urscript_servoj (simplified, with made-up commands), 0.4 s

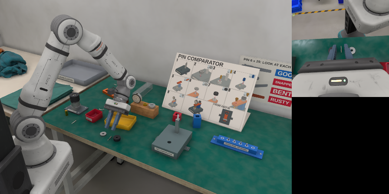R joints 45 26 119 -20 76 -16, 231 -280 60, -66 20 -72, 30 96 -1, 25. Torso joints 391. Camera -673 -610 746, 86 16 -49, 18 -98 0
servoj([0.7941, 0.4566, 2.0736, -0.3514, 1.3235, -0.2750])
rq_move(198)
set_torso([0.391])

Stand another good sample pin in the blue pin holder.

servoj([0.7932, 0.4728, 2.0747, -0.3469, 1.3114, -0.2757])
